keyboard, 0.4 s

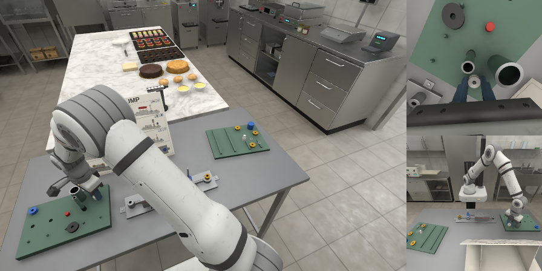R -412 679 392, 0 100 0, -88 0 47, 25. Base. Camera 715, 0 68 73, 100 0 0

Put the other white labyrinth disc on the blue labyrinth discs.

> d3 r12 x10
